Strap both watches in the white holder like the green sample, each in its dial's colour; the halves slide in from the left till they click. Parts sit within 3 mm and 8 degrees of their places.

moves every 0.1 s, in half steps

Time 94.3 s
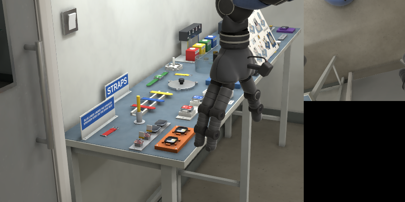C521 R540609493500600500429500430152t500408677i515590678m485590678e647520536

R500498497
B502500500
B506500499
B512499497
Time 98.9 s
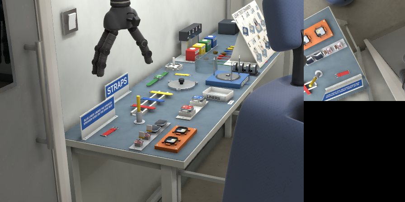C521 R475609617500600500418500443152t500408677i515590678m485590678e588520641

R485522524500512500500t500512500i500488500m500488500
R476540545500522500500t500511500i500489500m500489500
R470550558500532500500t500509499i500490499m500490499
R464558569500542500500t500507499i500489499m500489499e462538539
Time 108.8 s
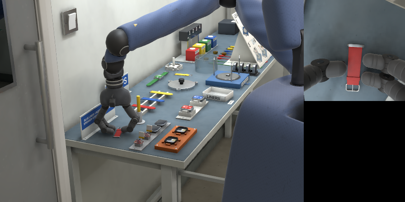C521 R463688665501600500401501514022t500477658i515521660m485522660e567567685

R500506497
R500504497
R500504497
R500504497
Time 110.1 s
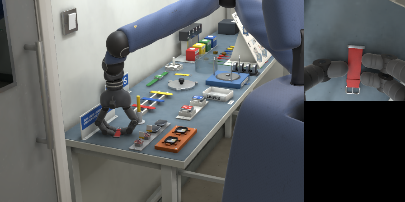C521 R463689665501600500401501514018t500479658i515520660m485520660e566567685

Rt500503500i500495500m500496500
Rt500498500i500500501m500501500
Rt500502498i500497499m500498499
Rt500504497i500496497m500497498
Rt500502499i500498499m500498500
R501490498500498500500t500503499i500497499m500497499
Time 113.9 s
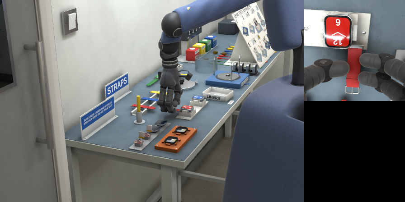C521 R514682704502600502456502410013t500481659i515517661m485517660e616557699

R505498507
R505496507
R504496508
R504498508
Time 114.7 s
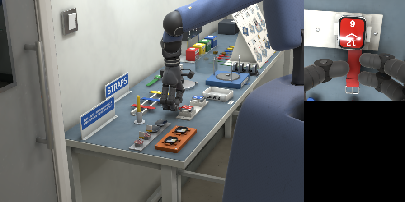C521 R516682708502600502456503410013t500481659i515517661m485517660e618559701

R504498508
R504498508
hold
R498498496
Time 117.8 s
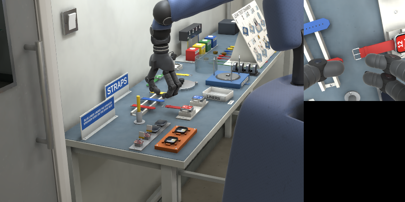C521 R504671715500600501577501436028t500474659i515525661m485524660e609550691

R461500509502404501500
R461504509500404500500
R463506511500404500500e451490472
R461510512500404500500e446490468
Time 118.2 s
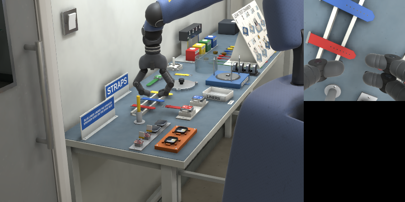C521 R496672717500600501600500500028t500474659i515525661m485524660e599547685

R461510512500404500500e445494470
R461514512500404500500e445500472
R461518512500408500500
R468524510502418501500e459522500
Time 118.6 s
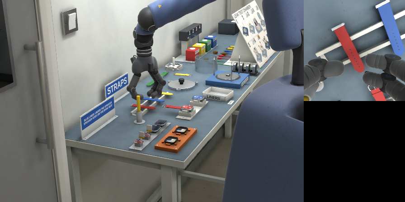C521 R489675720500600500582500557028t500474659i515525661m485524660e587546678

R475526508502432501500e480538527
R488526505499448502500e494544539
R493522502500464500500e496536533
R497512497502480501500e496524520
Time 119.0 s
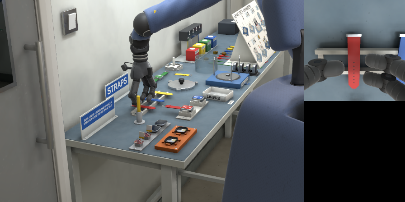C521 R484682722500600500547500588028t500474659i515525661m485524660e584552683

hold
hold
R500498497500500500500
hold
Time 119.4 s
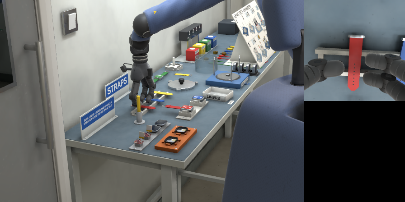C521 R484682722500600500544500590028t500474659i515525661m485524660e585553684

hold
hold
Rt500503500i500497500m500498500
R498500499t500504499i500497499m500498499e495514509
R498506499500498500500t500503500m500498500e494520516
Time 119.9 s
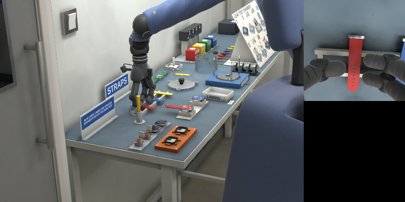C521 R484683722500600500544500590024t500476659i515522660m485523660e585553685

R498510499t500503499i500497499m500497499e496524520
R498508499t500499500i500499500m500499500e496524520
R500504497t500499500e499524520
R501504496i500501500e500522518
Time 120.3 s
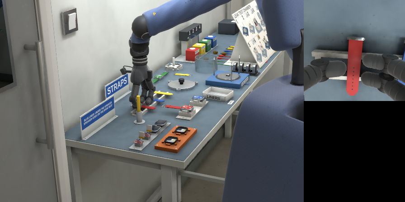C521 R484685722500600500543500590022t500476659i515521660m485521660e585557688

R501504496e497524519
R500504497e496524517
R498504499e497524519
R500506497i500501501e497526519
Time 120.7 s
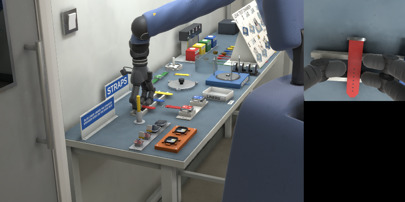C521 R484686722499600500543500590022t500476659i515521659m485521660e586560691

R500496497e493502496
Re489496491
Ri500502503
Ri500500501
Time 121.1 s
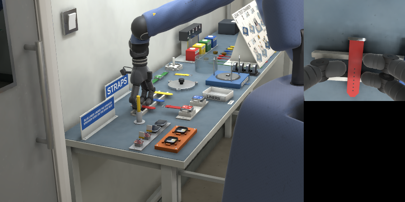C521 R484685722500600500543500590023t500476659i515522660m485521660e586560691

hold
hold
Rt500505500i500495500m500496500
hold
Rt500505500i500495500m500495500
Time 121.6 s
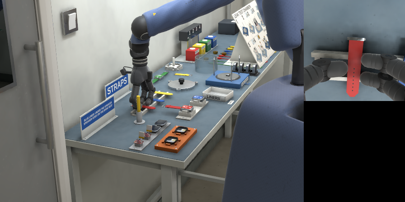C521 R484685722500600500543500590016t500480659i515518660m485519660e586560691

Rt500504500i500495500m500495500
Rt500498500i500500501m500495500
Rt500502498i500498499m500498499
Rt500506496i500495497m500496497
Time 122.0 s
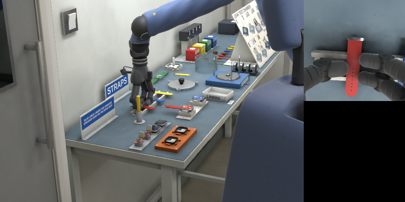C521 R484685722500600500543500590014t500480659i515516660m485516660e586559691

Rt500511494i500492496m500494496
R504492495m500493496
R510474491t500512494i500491496m500492496e512504510
R527458481m500491496e538508524
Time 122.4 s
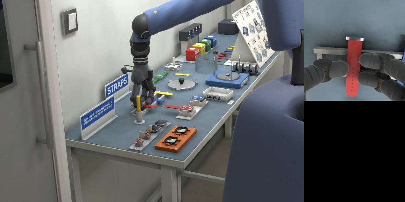C521 R485683721500600500543500590013t500480659i515516660m485516660e588559691

R556450464e567504532
R582454446e586488525
R600462433500500497500e597476515
R608476423e598476511
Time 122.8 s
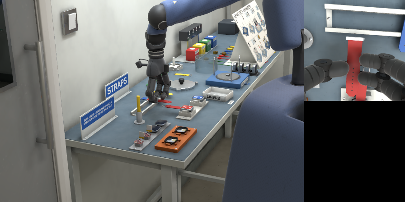C521 R500675712499600501543500590013t500481659i515516660m485516660e606556696

R611488423e600482511
R613496427e602488509
R614502431e602494509
R609510437e593502510
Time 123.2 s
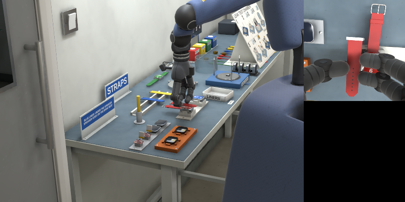C521 R526675695500600501543499590013t500481659i515516660m485516660e629553697

R593520450e576510511
R572528464
R544532479
R519530490
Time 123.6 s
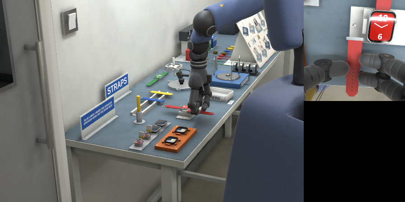C521 R539681689500600501543499590013t500481659i515516660m485516660e641555699

R507516495
R501502496
hold
hold
hold
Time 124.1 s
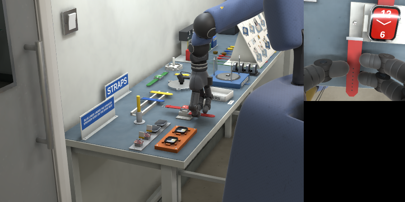C521 R539682689501600500543500590013t500481659i515516660m485516660e641556700

R498498499
R497498500499500502500
R497498503497502503500
R499498504497502503500
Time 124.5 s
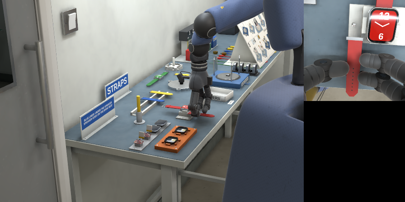C521 R539682690499600499544501590013t500481659i515516660m485516660e642557700

R502498504
R502498504
R503498505
R503498505
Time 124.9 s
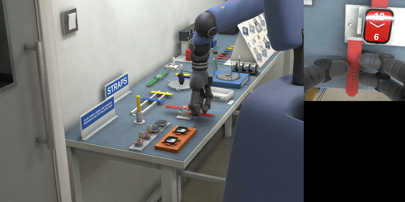C521 R539682691499600499544502590013t500481659i515516660m485516660e643558701

R505496507
R505496507
R504498508
R504498508
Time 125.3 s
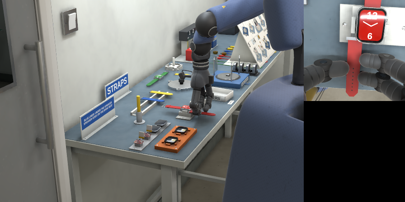C521 R541682693499600498544502590013t500481659i515516660m485516660e645558701

R505498509
R505498509
R504498508
R505496507
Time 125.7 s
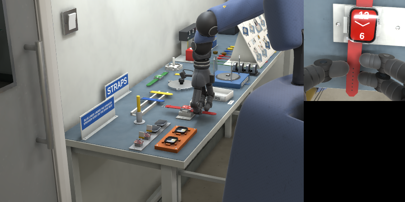C521 R542682696499600498544502590013t500481659i515516660m485516660e646559701

R505496507e509516510
R504498508e512526517
R505498509e510528519
Re508520512
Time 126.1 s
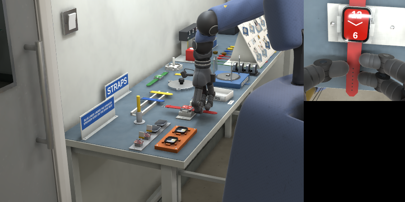C521 R543682698499600498544502590013t500480660i515516660m485516660e648562704

R498498496e499502502
hold
R498498496
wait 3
Rt500510494i500493497m500493496
Rt500504498i500497499m500497499
Rt500499500i500501500m500501500
Rt500498500i500502500m500502500
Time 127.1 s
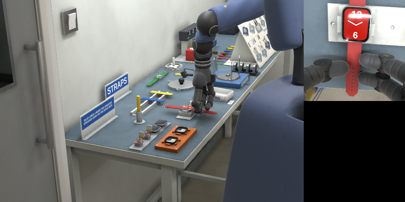C521 R543682697499600499544502590013t500480659i515516660m485516660e648562703

Rt500496500i500504500m500504500
R500496497t500495500i500505500m500505500
Rt500495500i500507500m500507500
hold
